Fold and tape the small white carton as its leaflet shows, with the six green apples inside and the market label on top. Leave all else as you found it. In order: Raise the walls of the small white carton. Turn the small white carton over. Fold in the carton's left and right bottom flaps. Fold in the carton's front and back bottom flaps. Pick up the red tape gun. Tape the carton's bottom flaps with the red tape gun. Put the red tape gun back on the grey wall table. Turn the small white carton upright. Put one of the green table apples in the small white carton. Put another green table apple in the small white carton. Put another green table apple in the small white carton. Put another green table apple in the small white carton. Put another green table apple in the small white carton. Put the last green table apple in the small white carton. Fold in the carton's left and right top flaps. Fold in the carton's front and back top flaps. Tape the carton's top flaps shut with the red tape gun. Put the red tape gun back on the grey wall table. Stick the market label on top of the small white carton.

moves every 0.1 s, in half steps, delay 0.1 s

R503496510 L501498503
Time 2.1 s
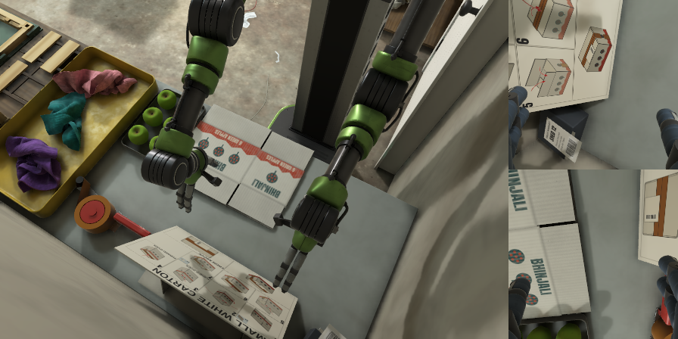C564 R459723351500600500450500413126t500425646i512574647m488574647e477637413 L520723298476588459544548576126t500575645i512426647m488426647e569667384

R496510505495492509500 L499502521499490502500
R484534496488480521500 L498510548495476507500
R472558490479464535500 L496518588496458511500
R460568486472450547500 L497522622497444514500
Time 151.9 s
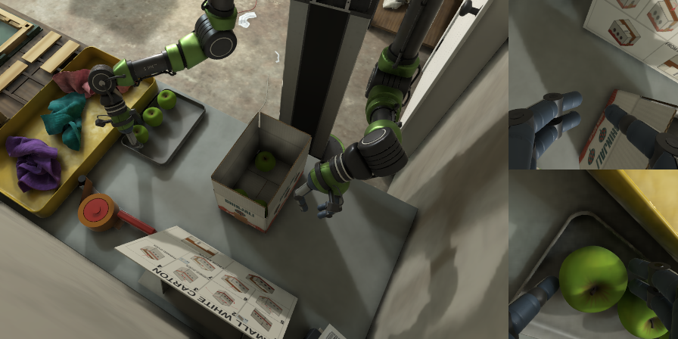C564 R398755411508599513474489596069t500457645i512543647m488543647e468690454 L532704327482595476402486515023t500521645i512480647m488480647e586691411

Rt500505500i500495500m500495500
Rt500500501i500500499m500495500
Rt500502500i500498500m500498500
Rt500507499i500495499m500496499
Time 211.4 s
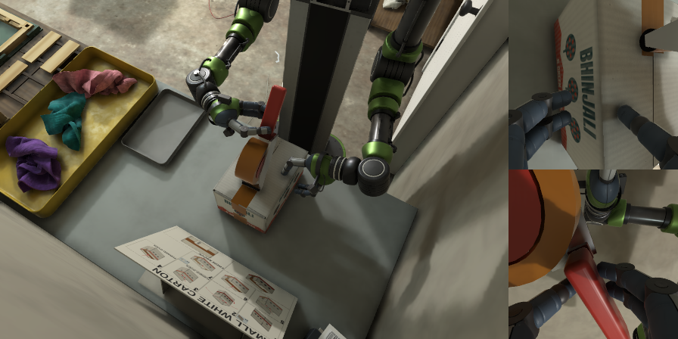C564 R505681372591490460541528587017t500481645i512512646m488518647e500687488 L524730357443582508434449556046t500534646i512470647m488470647e591692425

R538512560499498502500 Lt500487498
R538512560499498502500 Lt500486498
R538512560499500502500
R538512560500500500500
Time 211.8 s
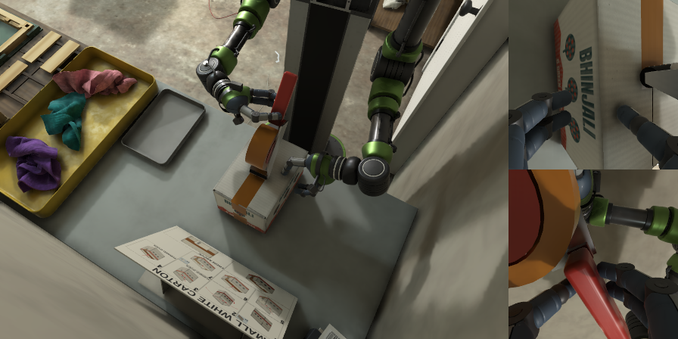C564 R512683384592491461540533586017t500481645i512512646m488519647e504683498 L524730357443582508434449556045t500533646i512470647m488470647e591692425

R537510562500500500500 Lt500486497
R537510562500500500500
R538512560499500502500 Lt500485497
R538512560499498502500
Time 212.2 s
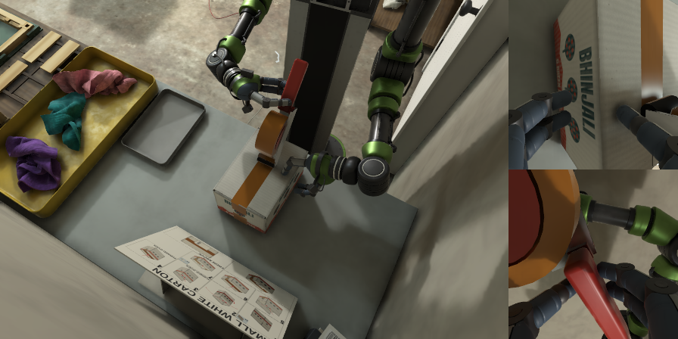C564 R518684394592491461540536584017t500481645i512512646m488519647e507677508 L524730357443582508434449556045t500532646i512470647m488470647e591692425

R538512560499498502500
R538512560500500500500 Lt500485497
R538512558500500500500
R537512558500500500500i500487495m500464480
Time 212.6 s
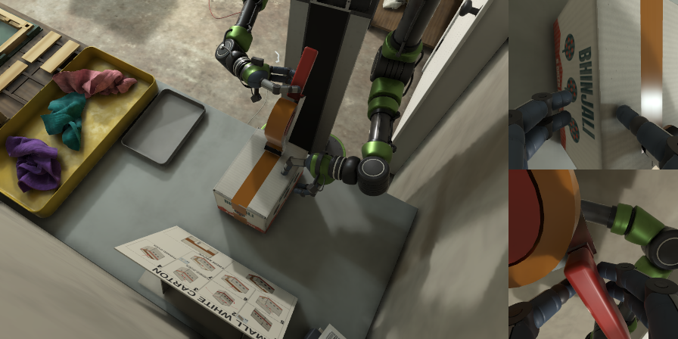C564 R524685404592492462538540583017t500481645i512512646m488519647e506670519 L523730357443582507434449556045t500532646i512470647m488470647e591692425

R532510552499500502500 Lt500484497
R520506533491500507500
R510502514480500514500
R502498501469500521500
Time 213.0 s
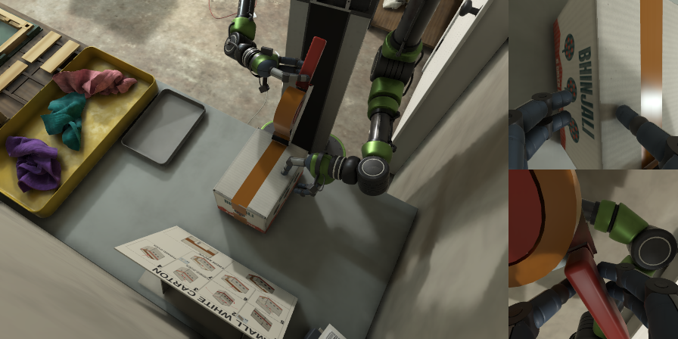C564 R530686414592492462537546581017t500481645i512512646m488518647e495664528 L523730357443582507434449556044t500532645i512470647m488470647e591692425

R503494499464500523500
R511494510470500519500t500530485i500483493
R520494526476500513500 Lt500484497
R520506533484500509500t500528486i500479491m500466480
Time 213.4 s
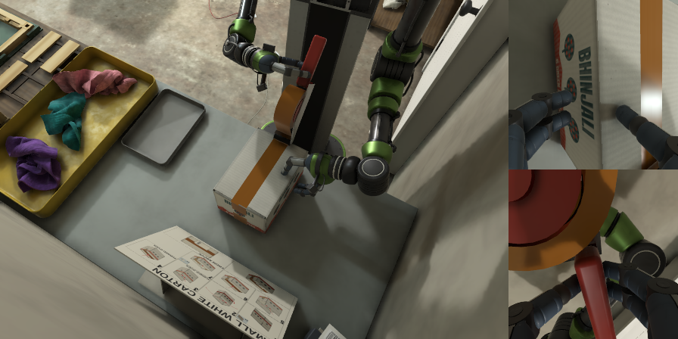C564 R531685415593497463530565570015t500483644i512515647m488517646e499665526 L523730357443582508434449556044t500532646i512470647m488470647e591692425

R517518529487500506500
R512532519487500506500
R510540512489498507500
R507530505i500477489m500468481 Lt500484497
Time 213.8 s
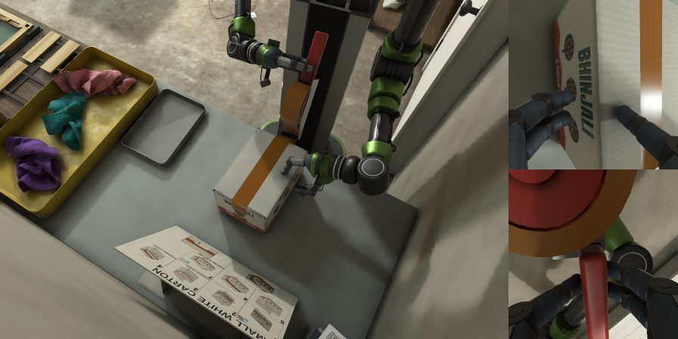C564 R534687420593498463527572564015t500484644i512516647m488516646e486663529 L523730357443582507434449556044t500531646i512470647m488470647e591692425

R504516499495500502500
hold
R503500499497500501500
hold
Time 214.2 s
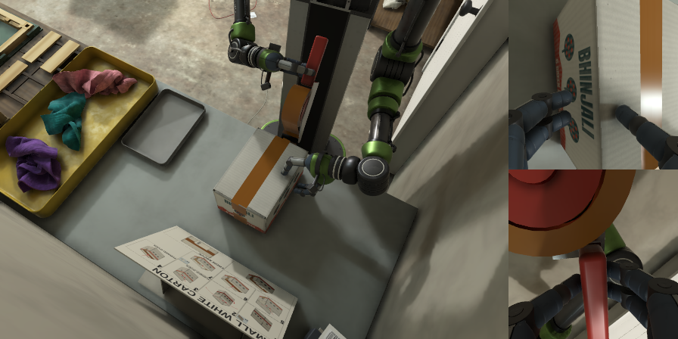C564 R535692421593499463525574562015t500484644i512516647m488516646e484664528 L523730357443582508434449556044t500532646i512470647m488470647e591692425

hold
Lt500483497
hold
R503500497497500501500
R504500495 Lt500483496
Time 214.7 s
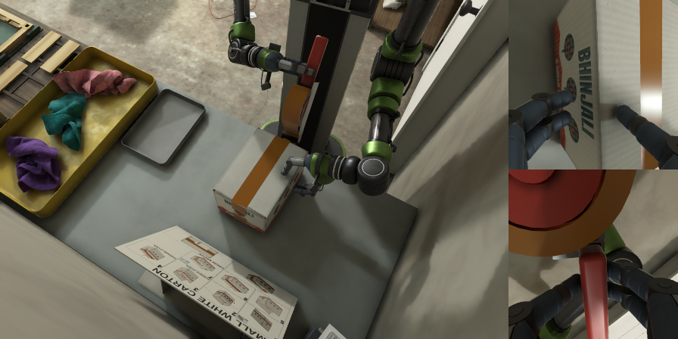C564 R535692422593499463525575562015t500484644i512516647m488516646e484664528 L523730357443582508434449556044t500531646i512470647m488470647e591692425

hold
hold
hold
R503490497494508498500
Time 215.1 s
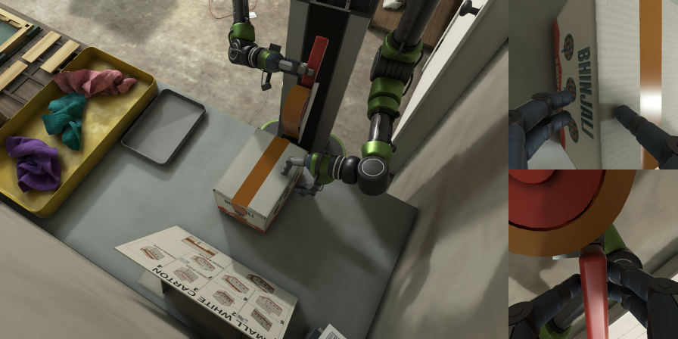C564 R535692421593499463525575561015t500484644i512516647m488516646e482665527 L523730357443582508434449556043t500531645i512470647m488470647e591692425

R501494496494514498500
R501500498498514499500
R499506496501512503500
R501504496496510505500t500527487i500476489m500468482
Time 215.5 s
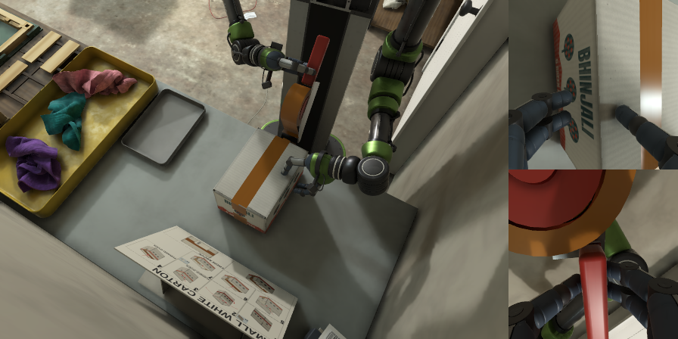C564 R535692421591497458530576558015t500484644i512516647m488515646e462664524 L523730357443582507434449556043t500531645i512470647m488470647e591692425

R504502495481512512500
R504500495464514519500
R503496497456510522500 Lt500484497
R503496497455506524500i500474488m500470482
